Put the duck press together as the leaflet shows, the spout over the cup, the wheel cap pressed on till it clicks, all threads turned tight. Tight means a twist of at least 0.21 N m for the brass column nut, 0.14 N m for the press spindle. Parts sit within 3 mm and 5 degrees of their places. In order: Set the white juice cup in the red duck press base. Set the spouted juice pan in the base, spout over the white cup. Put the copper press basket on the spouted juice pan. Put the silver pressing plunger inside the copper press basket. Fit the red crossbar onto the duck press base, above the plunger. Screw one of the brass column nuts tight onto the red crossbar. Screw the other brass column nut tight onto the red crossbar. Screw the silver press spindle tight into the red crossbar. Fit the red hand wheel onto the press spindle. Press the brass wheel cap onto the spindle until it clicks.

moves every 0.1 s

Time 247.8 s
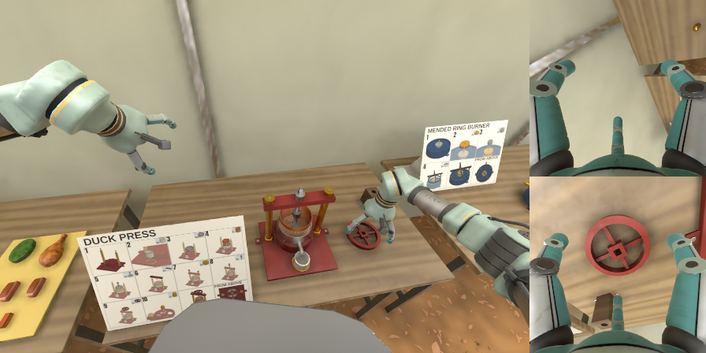C544 R595666353500600502431498572142t500419647i570540646m430540646e610587285 L425572355489575566514567427130t500574647i563464647m437464647e369537286 E506544

hold
hold
R500498498500500500500
hold
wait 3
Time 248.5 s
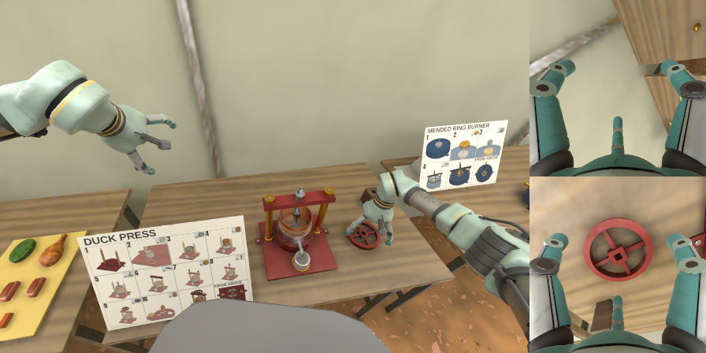C544 R595668353500600500431500573142t500419647i570540646m430540646e608588287 L425572355489575566514567427130t500574647i563464647m437464647e369537286 E506544

hold
R500498500
hold
hold
R499499499
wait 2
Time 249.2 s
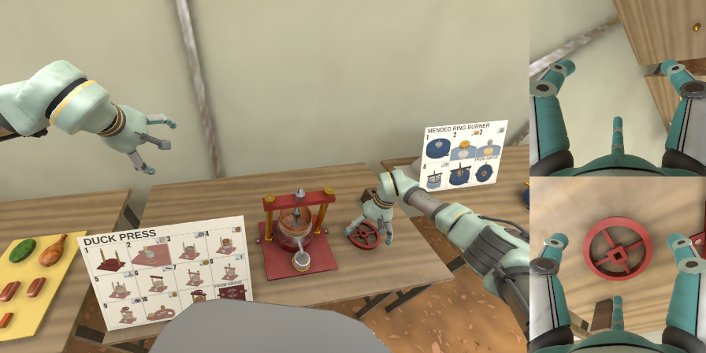C544 R595668354500600500431500573142t500419647i570540646m430540646e607588287 L425572355489575566514567427130t500574647i563464647m437464647e369537286 E506544

R500508498
R499516498
R499524498
R499523499
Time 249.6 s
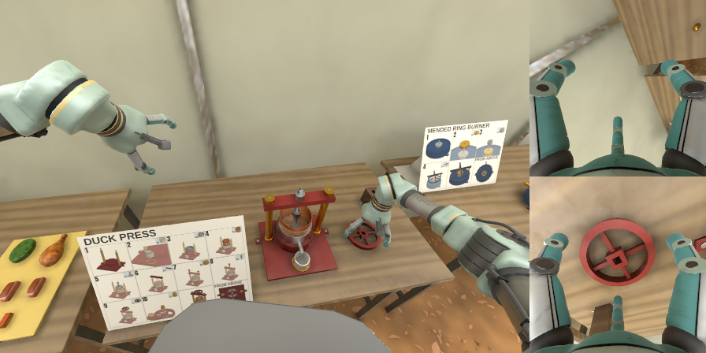C544 R595673354500600500431500573142t500419647i570540646m430540646e605591287 L425572355489575566514567427130t500574647i563464647m437464647e369537286 E506544

R500516499
hold
hold
Rt500505500i496498500m504498500
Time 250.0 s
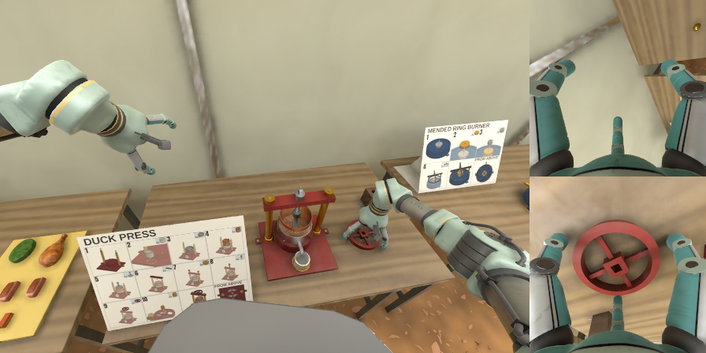C544 R595677354500600500431500573142t500419647i570540646m430540646e603593288 L426572355489575566514567427130t500574647i563464647m437464647e369537286 E506544

Rt500513500i489494500m511494500
Ri489494500
Rt500510500i490494500m510494500
Rt500506500i496497500m504498500
Rt500493500i500500501m500499500
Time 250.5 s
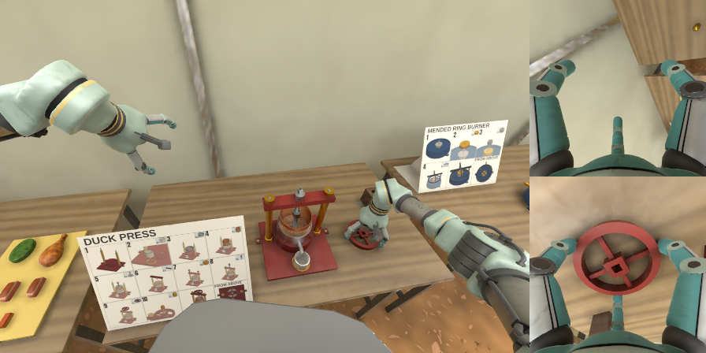C544 R595677354500600500431500573120t500431647i559534646m442534646e603593288 L425572355489575566514567427130t500574647i563464647m437464647e369537286 E506544

Rt500503502i488493502m511493502
Rt500513503i475486501m523486501
Rt500524502i466480498m533481498
hold
Ri468483498
Rm532484498
